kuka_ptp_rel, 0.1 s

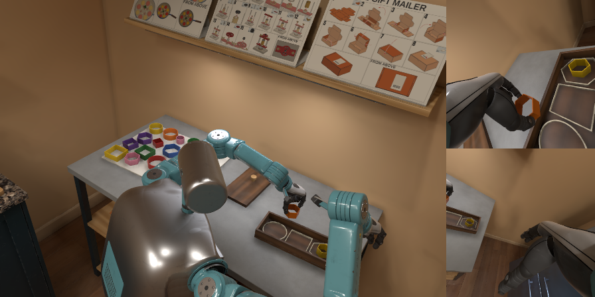R joints 145 63 -67 97 95 -115 35, 436 -363 390, 0 0 -100, 100 0 0, 96, tips 15 -12 123, 21 106 124, 4 106 125. L joints 115 22 -90 99 63 -85 80, 594 50 111, -1 0 -100, -100 -3 1, 30, tips 15 -15 124, 15 -76 125, 6 -45 63. Torso joints 169. Base. Camera -190 -759 1110, 40 72 -56, 89 -45 6

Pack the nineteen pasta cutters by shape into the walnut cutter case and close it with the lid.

R: PTP_REL {A1 0.05, A2 -0.01, A3 0.03, A4 0.03, A5 0.03, A6 -0.05, A7 0.04}
L: PTP_REL {A1 -0.31, A2 -4.52, A3 0.28, A4 -4.81, A5 -0.30, A6 -0.04, A7 -0.36}
L: GRIP(14.4)
